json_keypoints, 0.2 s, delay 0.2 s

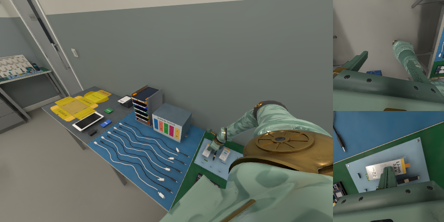R 253 -584 939, 25 6 -97, 24 -97 0, 0. L 299 398 1288, 0 0 -100, 0 -100 0, 110. Base. Camera 82 -54 1655, 62 -48 -62, -62 -79 0
{"right": {"points": [223.5, -591.6, 1054.7, 251.0, -574.3, 938.7, 255.8, -593.9, 938.7]}, "left": {"points": [299.7, 398.2, 1408.0, 299.4, 332.8, 1288.2, 299.3, 462.8, 1287.8]}, "base": [0.0, 0.0, 0.000]}

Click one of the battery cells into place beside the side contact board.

{"right": {"points": [167.5, -556.4, 1072.5, 194.6, -538.9, 956.5, 199.8, -558.2, 956.6]}, "left": {"points": [299.3, 398.4, 1408.0, 298.9, 333.0, 1288.2, 298.8, 463.0, 1287.8]}}
